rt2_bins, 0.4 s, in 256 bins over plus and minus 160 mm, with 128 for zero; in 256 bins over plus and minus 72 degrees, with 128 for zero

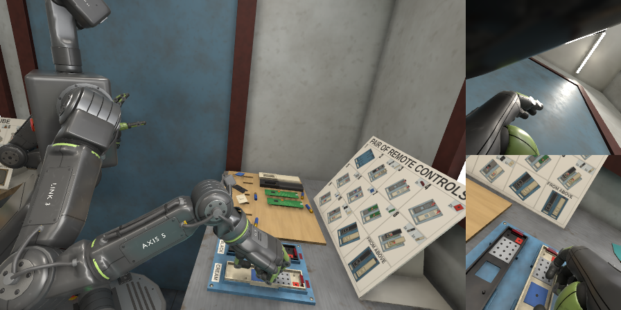R 290 -540 29, 13 15 -98, 76 -65 0, 23, tips 16 21 106, 17 73 107, 6 43 74, -10 40 66, -21 39 59. L 218 147 264, 84 -24 49, 44 -24 -86, 96, tips 15 12 123, 21 -106 124, 4 -106 125, -13 -107 122, -28 -104 102. Base. Camera -18 -821 435, 56 76 -33, 81 -58 8

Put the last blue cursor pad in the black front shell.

0 130 131 133 128 128 129 195 128 128 128 128 128 128 128 128 128 128 128 128 128 128 128 128 128 128 128 128 128 0 128 128 128 128 128 128 128 128 128 128 128 128 128 128 128 128 128 128
